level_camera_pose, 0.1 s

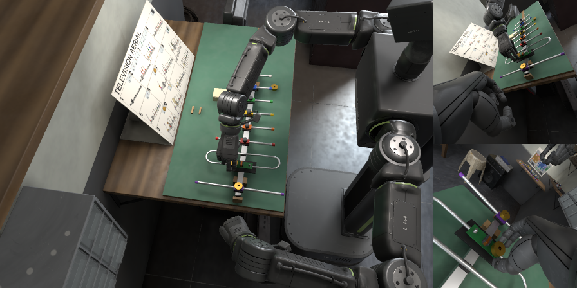R 26 1050 540, 0 100 0, -13 0 -99, 26, tips 13 20 104, 20 59 105, 5 59 105, -9 33 56, -18 33 50. L 37 933 264, 0 100 0, 36 0 -93, 3, tips 15 -28 91, 15 -51 92, 5 -37 62, -9 -34 56, -18 -33 50. Base. Camera 1122, -2 87 50, 100 2 0
R507763385500600500487500401026t500500500i500500500m500500500r500500500l500500500 L509733316500600500536500407003t500500500i500500500m500500500r500500500l500500500 B500500500

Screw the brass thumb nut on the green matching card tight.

R508762384500600500518500402005t501517495i499491498m500493497r500500497l501500498 L510733316500600500537500407003m500501500
